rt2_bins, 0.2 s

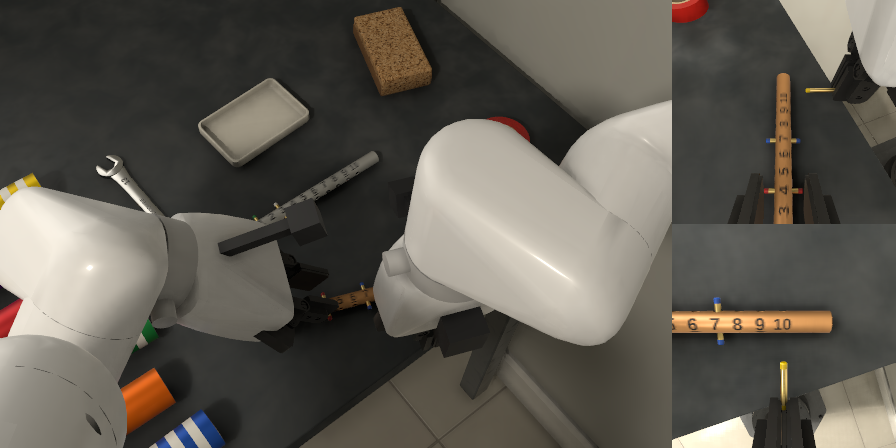R 522 -122 44, 7 -1 -100, -20 -98 0, 3. L 602 -34 50, -14 -69 -71, -98 20 0, 26. Camera 307 73 687, 47 -22 -86, -45 -89 -1

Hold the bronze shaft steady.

0 128 128 127 128 128 128 255 128 128 127 128 128 128 181
